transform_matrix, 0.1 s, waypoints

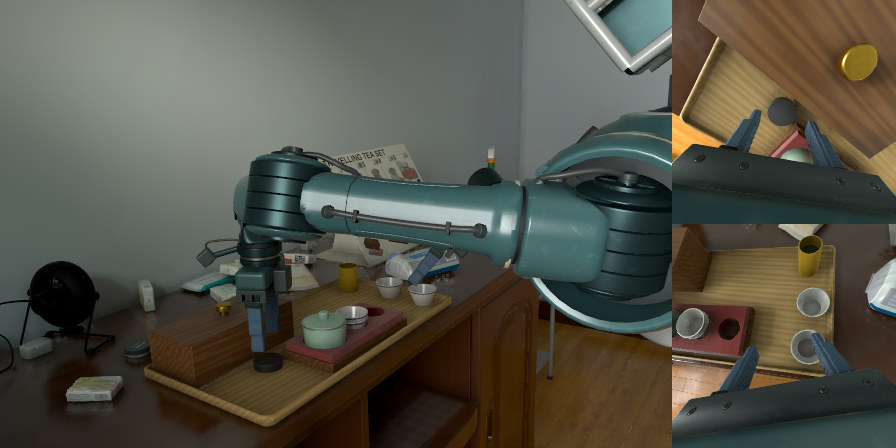R 476 -191 85, 58 18 -79, 28 -96 0, 74. L 571 150 60, 1 0 -100, 43 -90 0, 62. Base. Camera -59 784 438, 59 -78 -22, -80 -59 -4
right matrix: 0.761 0.285 0.582 0.476 0.224 -0.959 0.176 -0.191 0.608 -0.003 -0.794 0.085; gripper: 0.074
left matrix: 0.903 0.429 0.007 0.571 0.429 -0.903 0.004 0.150 0.008 -0.001 -1.000 0.060; gripper: 0.062
base: 0.000 0.000 0.000

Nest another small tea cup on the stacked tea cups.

right matrix: 0.783 0.200 0.589 0.471 0.158 -0.980 0.122 -0.218 0.601 -0.003 -0.799 0.079
left matrix: 0.907 0.422 0.008 0.570 0.422 -0.907 0.006 0.151 0.010 -0.002 -1.000 0.060
